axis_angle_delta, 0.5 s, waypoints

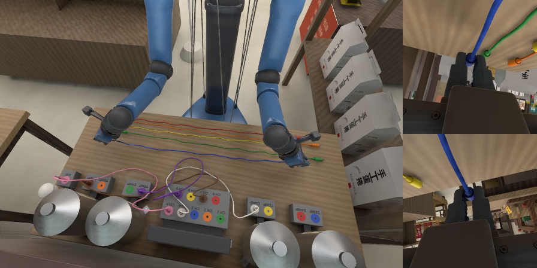R 527 -429 873, 1 -69 -72, 100 -3 5, 12. L 514 373 857, -1 69 -73, -100 -8 -6, 12. Base. Camera 817 39 1541, -47 -8 -88, -14 99 -2

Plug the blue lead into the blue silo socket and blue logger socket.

right position: 2.9 5.8 8.6; rotation: 0.63 -0.70 -0.34 19.2; gripper: 0.0
left position: 1.9 0.4 6.0; rotation: -0.66 -0.59 0.47 19.9; gripper: 0.0
base: 0.0 0.0 0.0
